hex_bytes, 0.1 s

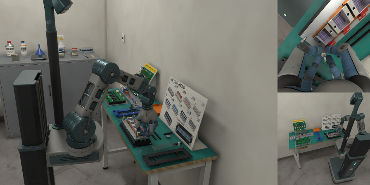R 67 722 1275, 3 99 11, 94 -7 35, 19, tips 0 -19 157, 19 0 158, 0 19 158, -19 0 157. Base. Camera 792, 1 36 93, 100 -3 0

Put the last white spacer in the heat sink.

80581378D800800800E13800800800800800800800800800800800800800800800
